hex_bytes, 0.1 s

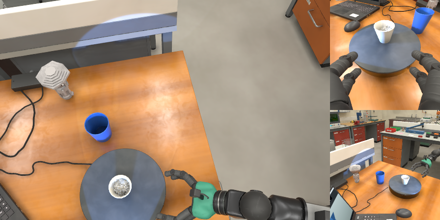R 3 829 110, -85 51 17, 20 0 98, 100, tips 19 -58 147, 18 58 147, -18 58 147, -18 -58 147. Camera 946, -1 91 42, 100 1 0

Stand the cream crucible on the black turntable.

done
